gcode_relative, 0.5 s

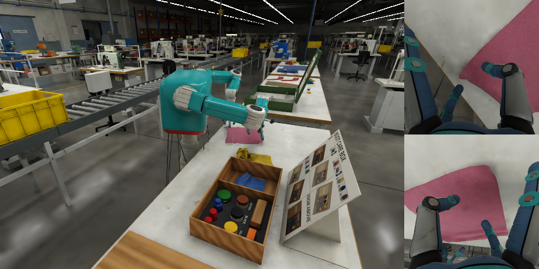R 413 12 61, -10 16 -98, -90 -43 2, 55, tips 0 -34 123, 96 0 109, 0 34 123, -96 0 109. L 261 196 40, 0 1 -100, 100 1 0, 47, tips 0 30 123, 96 0 109, 0 -30 123, -96 0 108. Base. Camera 220 -1206 616, -10 90 -43, 99 11 -1

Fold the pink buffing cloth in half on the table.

T1 G91 G1 X-40.3 Y-23.7 Z3.8 A-5.3 B-2.9 C-15.3 S54.9
T2 G91 G1 X50.6 Y0.6 Z14.0 A0.0 B0.0 C0.0 S55.0
